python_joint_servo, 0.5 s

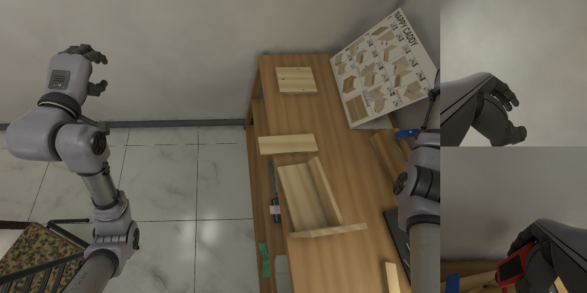R joints 57 36 41 -22 -104 86, 482 -711 1026, -3 -4 -100, -54 -84 5, 30, tips -9 22 120, 22 61 123, 5 73 126, -13 77 122, -32 64 109. L joints 23 8 131 6 -69 0, 581 294 1170, 74 4 -68, -68 9 -73, 36, tips 15 -21 124, 23 -72 126, 5 -73 125, -13 -73 122, -34 -73 109. Torso joints 438. Base. Head 0 66. Camera 219 0 1528, 41 0 -91, 0 -100 0
right.servo_j([1.004, 0.620, 0.713, -0.389, -1.815, 1.501])
right.gripper.move(0.030)
right.move_thumb(-0.009, 0.022, 0.120)
right.move_index(0.022, 0.061, 0.123)
right.move_middle(0.005, 0.073, 0.126)
right.move_ring(-0.013, 0.077, 0.122)
right.move_little(-0.032, 0.064, 0.109)
left.servo_j([0.404, 0.146, 2.280, 0.096, -1.206, -0.005])
left.gripper.move(0.036)
left.move_thumb(0.015, -0.021, 0.124)
left.move_index(0.023, -0.072, 0.126)
left.move_middle(0.005, -0.073, 0.125)
left.move_ring(-0.013, -0.073, 0.122)
left.move_little(-0.034, -0.073, 0.109)
torso.move(0.438)
base.move(0.000, 0.000, 0.000)
head.move(0.000, 1.150)

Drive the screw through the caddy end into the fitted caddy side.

right.servo_j([1.009, 0.619, 0.677, -0.385, -1.798, 1.491])
right.gripper.move(0.016)
right.move_thumb(0.011, 0.067, 0.105)
right.move_index(0.020, 0.039, 0.112)
right.move_middle(0.006, 0.055, 0.120)
right.move_ring(-0.012, 0.071, 0.121)
right.move_little(-0.031, 0.065, 0.109)
left.servo_j([0.404, 0.144, 2.280, 0.096, -1.206, -0.006])
left.move_middle(0.005, -0.072, 0.125)
left.move_little(-0.033, -0.073, 0.109)
